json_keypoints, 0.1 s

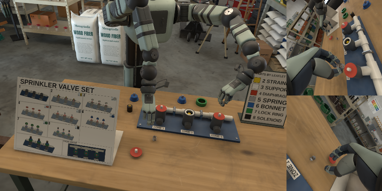R 571 -178 108, -1 -1 -100, 95 -31 0, 26, tips 12 20 104, 20 58 105, 5 59 105, -8 34 55. L 617 155 164, 0 0 -100, -6 100 0, 12, tips 13 -27 104, 20 -52 105, 5 -50 105, -9 -34 53. Base. Camera 1171 -449 707, -76 30 -58, 33 94 4
{"right": {"points": [571.5, -176.8, 228.3, 548.8, -171.0, 108.5, 592.2, -185.0, 108.2], "thumb": [12.4, 20.2, 104.3], "index": [19.8, 58.3, 105.2], "middle": [5.1, 58.7, 105.4], "ring": [-8.1, 34.0, 55.0]}, "left": {"points": [616.1, 155.1, 284.3, 615.5, 170.7, 164.2, 617.5, 139.1, 164.3], "thumb": [12.8, -26.6, 104.4], "index": [20.2, -51.9, 105.5], "middle": [4.9, -49.8, 105.0], "ring": [-8.7, -34.2, 52.6]}, "base": [0.0, 0.0, 0.000]}

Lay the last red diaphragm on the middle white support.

{"right": {"points": [599.9, -210.5, 216.0, 578.6, -201.6, 96.1, 619.7, -221.2, 96.0], "thumb": [12.4, 20.9, 104.3], "index": [19.9, 57.8, 105.2], "middle": [5.1, 58.9, 105.4], "ring": [-8.1, 33.9, 54.6]}, "left": {"points": [616.4, 154.8, 284.1, 616.0, 164.6, 164.1, 617.3, 144.7, 164.1], "thumb": [12.8, -30.1, 103.9], "index": [19.5, -49.1, 104.9], "middle": [4.9, -49.2, 105.1], "ring": [-8.7, -34.2, 52.7]}}
